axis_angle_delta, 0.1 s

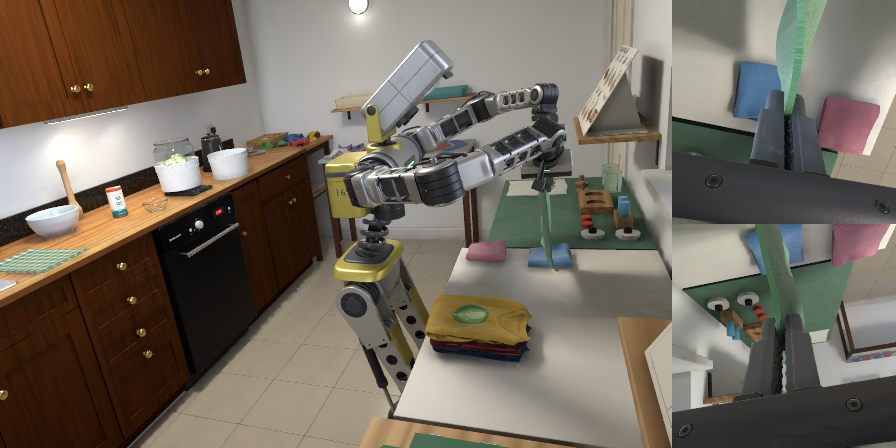R 469 -59 1123, -3 65 -76, -100 -5 -1, 5. L 466 149 1118, 1 -23 -97, -100 -2 0, 3. Base. Camera 491 -1386 1501, -40 86 -31, 92 37 -14

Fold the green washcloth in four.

right position: -0.2 0.2 -0.2; rotation: 0.41 0.23 -0.88 2.3; gripper: 0.7
left position: 0.0 0.3 0.3; rotation: 0.84 0.11 -0.53 1.8; gripper: 0.0
base: 0.0 0.0 0.0
